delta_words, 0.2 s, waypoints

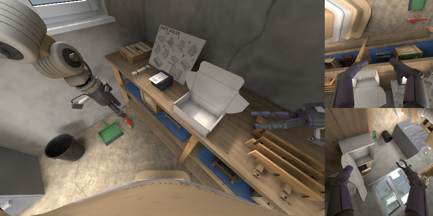R 331 321 199, -80 53 28, -56 -50 -66, 126, tips 0 -72 146, 0 71 147. L -169 351 268, 24 96 17, -57 0 82, 50, tips 0 33 146, 0 -33 146. Base. Head 0 52. Camera 532, 0 79 61, 100 0 0

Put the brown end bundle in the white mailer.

R right 52 down 19 away 12 tipnear 2 cw 5 tipright 4 close 1t500500500i500500500 L right 0 tipaway 0 close 1t500500500i500500500 B500500500
